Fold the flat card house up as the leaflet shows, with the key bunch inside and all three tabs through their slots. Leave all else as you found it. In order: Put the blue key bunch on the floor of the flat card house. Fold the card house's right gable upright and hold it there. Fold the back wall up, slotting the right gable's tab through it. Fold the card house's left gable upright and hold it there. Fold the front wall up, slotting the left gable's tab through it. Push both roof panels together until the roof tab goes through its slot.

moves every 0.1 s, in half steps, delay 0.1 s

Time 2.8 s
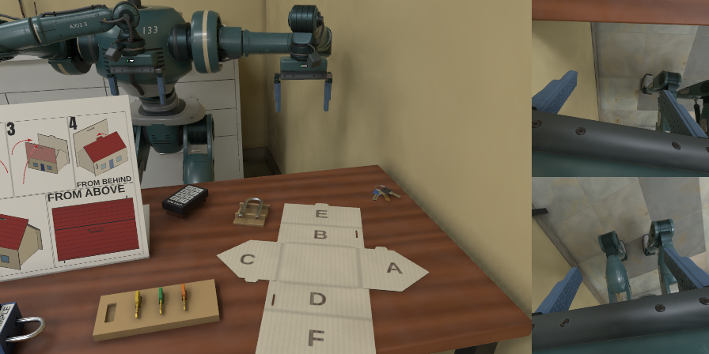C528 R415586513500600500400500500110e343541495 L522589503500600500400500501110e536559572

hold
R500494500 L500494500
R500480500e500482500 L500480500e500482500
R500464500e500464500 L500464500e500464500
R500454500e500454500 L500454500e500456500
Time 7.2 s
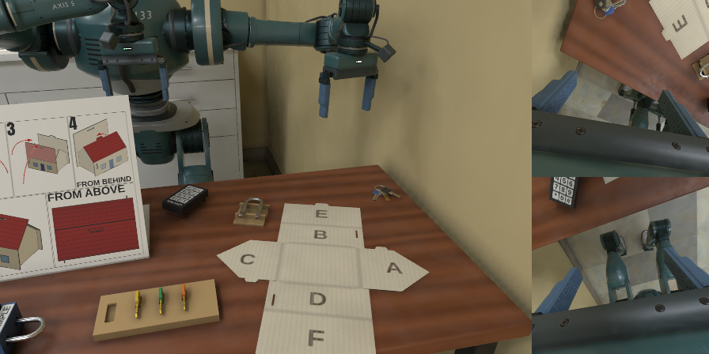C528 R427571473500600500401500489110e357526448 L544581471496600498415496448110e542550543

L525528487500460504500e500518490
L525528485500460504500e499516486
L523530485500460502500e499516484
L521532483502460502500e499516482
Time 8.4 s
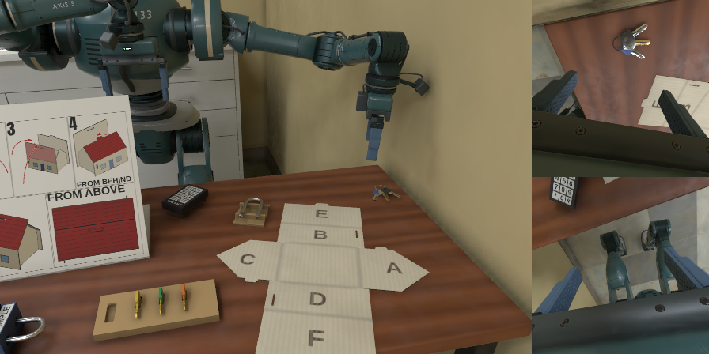C528 R427571473500600500401500489110e357527448 L557598460495600498482497402110e541558532

L511510483502478496500e499500482
L509508486502482498500e499498484
L507506488502484498500e499496486
L508504490500488496500e500498490
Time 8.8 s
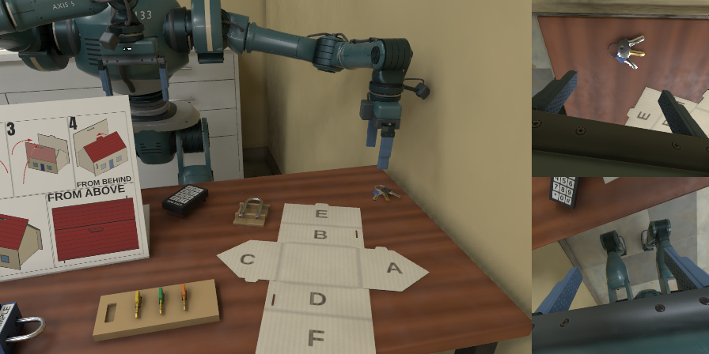C528 R427572473500600500401500489110e357527448 L559601456498600500499500400110e541558528

L506502494500492496500e500498494
L504500496500494498500
L502500498
hold
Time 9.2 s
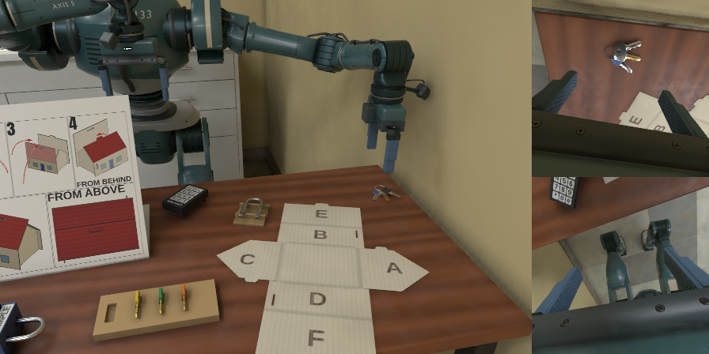C528 R427571473500600500401500489110e357526448 L560601454500600500506500400110e541558526

hold
L512534501500498500478
L524572501502496500500
L522588501502494500500
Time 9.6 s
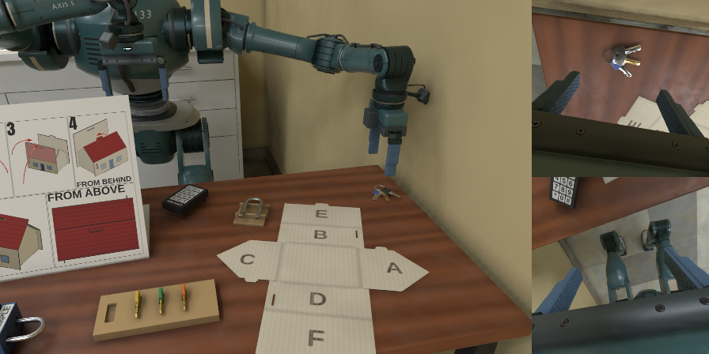C528 R427571473500600500401500489110e357526448 L562606454500600500507500400100e540559526

L514584501
L506566502500498500500
L502546500
L500522500
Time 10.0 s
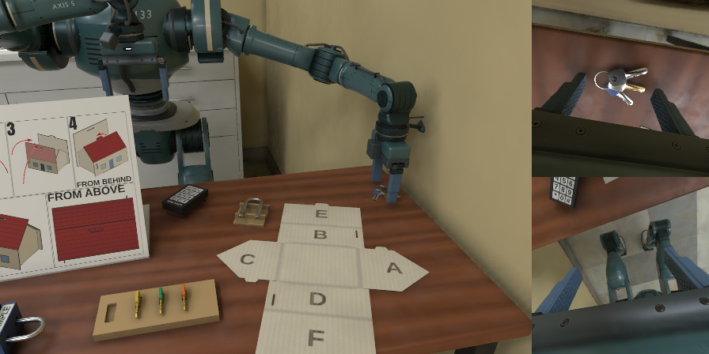C528 R427571473500600500401500489110e357527448 L565622454500600501510501400088e539565525

hold
hold
L502502502500504500500
L504500504500508500500
L504502504500506500500
